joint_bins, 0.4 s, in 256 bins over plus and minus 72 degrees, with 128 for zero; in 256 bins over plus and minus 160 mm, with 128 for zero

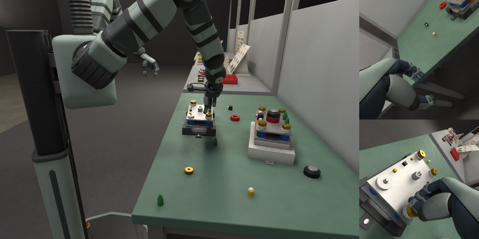R joints 137 20 12 113 -12 -12 -67, 474 -115 940, -1 0 -100, 45 89 0, 0, tips 24 42 98, 19 48 103, 4 52 104, -8 37 46. L joints 163 16 -55 127 -43 -14 -58, 374 391 1015, 0 -1 -100, -94 34 -1, 37, tips 12 -15 105, 20 -64 105, 5 -64 105, -8 -34 55. Torso joints 723. Base. Camera 53 -864 1248, 34 86 -37, 93 -37 1

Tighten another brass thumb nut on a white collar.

128 128 128 129 128 129 128 0 126 132 127 128 125 128 128 125 128 128 128 128 128 128 128 128 128 128 128 118 128 128 128 128 128 128 128 128 128 128 128 128 128 128 128 128
